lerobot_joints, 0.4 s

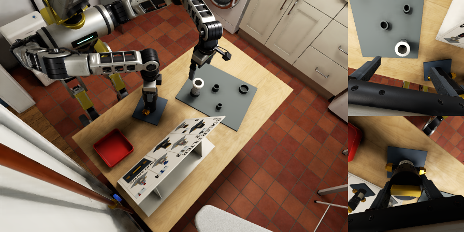R joints 120 -9 -108 60 -53 87 11, 448 95 1015, 0 0 -100, -79 62 0, 64. L joints 131 39 -125 67 -60 97 -150, 510 314 1077, 0 1 -100, 17 -99 -1, 110. Torso joints 334. Base. Camera 855 -196 1819, -29 34 -90, 63 77 9
{"right_j1.pos": 119.7, "right_j2.pos": -9.3, "right_j3.pos": -108.1, "right_j4.pos": 59.8, "right_j5.pos": -53.1, "right_j6.pos": 87.0, "right_j7.pos": 11.3, "right_grip.pos": 59, "left_j1.pos": 131.5, "left_j2.pos": 39.0, "left_j3.pos": -124.6, "left_j4.pos": 67.4, "left_j5.pos": -59.6, "left_j6.pos": 97.2, "left_j7.pos": -149.7, "left_grip.pos": 100, "t1.pos": 334.4, "forward.pos": 0.0, "left.pos": 0.0, "turn_left.pos": 0.0}

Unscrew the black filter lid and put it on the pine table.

{"right_j1.pos": 116.3, "right_j2.pos": -8.4, "right_j3.pos": -102.5, "right_j4.pos": 59.7, "right_j5.pos": -59.3, "right_j6.pos": 90.0, "right_j7.pos": -36.9, "right_grip.pos": 50, "left_j1.pos": 131.4, "left_j2.pos": 39.0, "left_j3.pos": -124.6, "left_j4.pos": 67.4, "left_j5.pos": -59.6, "left_j6.pos": 97.1, "left_j7.pos": -149.7, "left_grip.pos": 100, "t1.pos": 335.2, "forward.pos": 0.1, "left.pos": 0.0, "turn_left.pos": 0.0}
